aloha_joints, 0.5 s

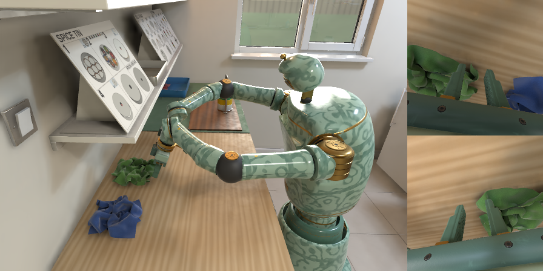R joints 119 11 -108 64 -113 81 -149, 717 -72 63, 34 0 -94, 0 100 0, 33. L joints 106 13 -84 65 100 -98 83, 716 77 60, 34 -1 -94, -1 100 -1, 32. Torso joints 152. Base. Camera 513 913 676, 2 -88 -47, -100 -3 2
[1.852, 0.231, -1.462, 1.133, 1.749, -1.712, 1.443, 0.29, 2.082, 0.190, -1.881, 1.120, -1.974, 1.417, -2.596, 0.30, 0.152, 0.000, 0.000, 0.000]

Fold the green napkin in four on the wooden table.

[1.805, 0.192, -1.461, 1.041, 1.645, -1.613, 1.362, 0.29, 2.017, 0.149, -1.887, 1.024, -1.999, 1.341, -2.595, 0.30, 0.152, 0.000, 0.000, 0.000]
